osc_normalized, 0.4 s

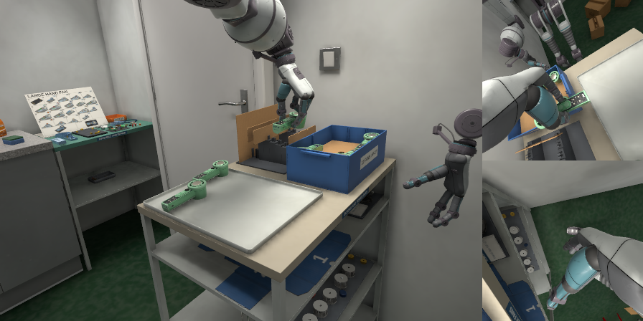R 302 -120 789, 39 72 -58, -41 -42 -81, 119, tips 21 -14 152, 30 130 154, 6 130 155. L 638 88 1028, 30 5 -95, 91 30 30, 11, tips 22 -36 152, 24 -79 155, 9 -56 78. Base. Camera -59 763 1237, 78 -53 -33, -58 -81 -7

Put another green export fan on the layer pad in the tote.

[0.000, 0.000, 0.000, 0.000, 0.000, 0.000, -1.00, 0.000, 0.000, 0.000, 0.000, 0.000, 0.000, 0.000, 0.000, 0.000, 0.047, -0.614, 0.008, -0.020, -0.082, -0.007, 1.00, 0.000, 0.000, 0.000, 0.000, 0.000, 0.000, 0.000, 0.000, 0.000, 0.000, 0.000, 0.000]
